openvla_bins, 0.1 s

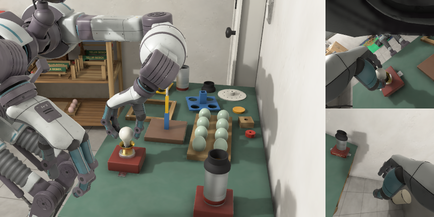R -186 133 685, -1 90 45, 86 23 -45, 56, tips 21 20 153, 30 96 155, 6 96 155. L -113 70 1072, 0 89 45, 95 14 -27, 42, tips 21 -24 153, 30 -88 155, 6 -85 155. Camera 660, 1 -89 -45

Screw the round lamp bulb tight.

128 128 128 128 128 128 119 128 128 128 128 128 128 128 128 128 128 128 128 128 93 110 117 128 128 128 128 128 128 128 127 128
